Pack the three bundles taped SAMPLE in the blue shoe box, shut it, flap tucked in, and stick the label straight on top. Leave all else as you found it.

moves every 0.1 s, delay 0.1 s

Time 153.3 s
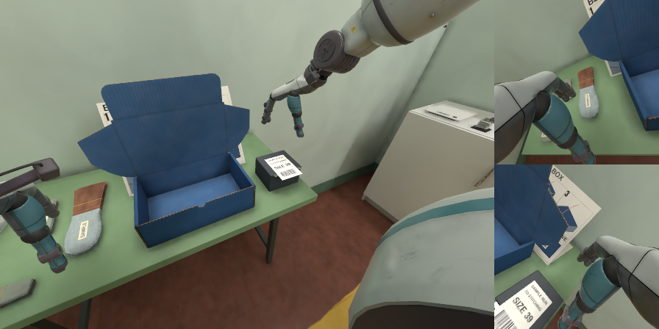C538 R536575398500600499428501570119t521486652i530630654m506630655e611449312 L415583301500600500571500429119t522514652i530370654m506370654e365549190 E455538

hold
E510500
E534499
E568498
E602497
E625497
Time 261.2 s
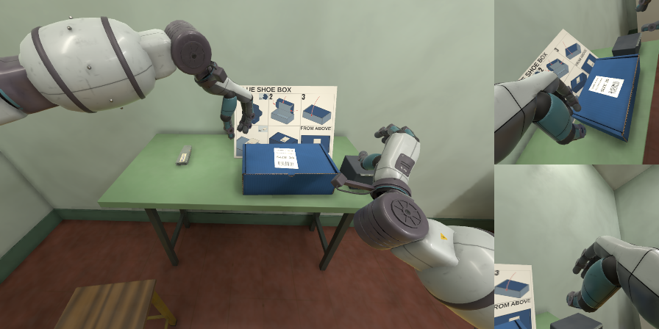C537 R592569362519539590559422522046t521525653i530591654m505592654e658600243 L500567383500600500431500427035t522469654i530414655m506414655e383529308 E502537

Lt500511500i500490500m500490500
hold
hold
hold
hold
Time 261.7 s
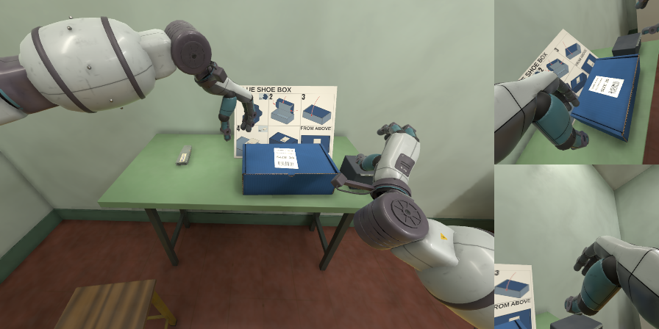C537 R592569362519539590559422522061t521517653i530598654m505599654e658600243 L500567383500600500431500427062t521483654i530401655m506401655e383529308 E502537

hold
hold
hold
hold
hold
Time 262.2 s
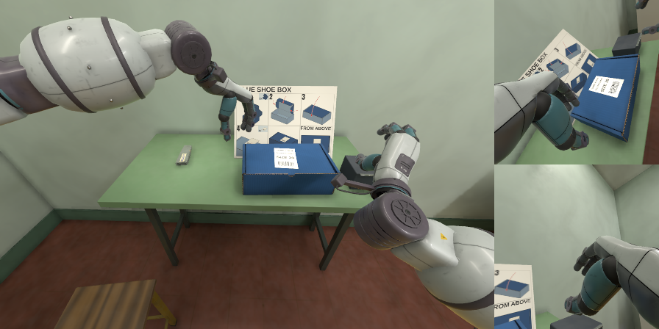C537 R592569362519539590559422522061t521517653i530598654m505599654e658600243 L500567383500600500431500427062t521483654i530401655m506401655e383529308 E502537

hold
hold
hold
hold
hold
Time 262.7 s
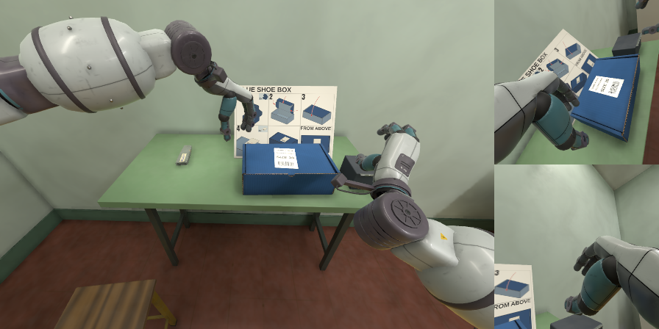C537 R592569362519539590559422522061t521517653i530598654m505599654e658600243 L500567383500600500431500427062t521483654i530401655m506401655e383529308 E502537

done
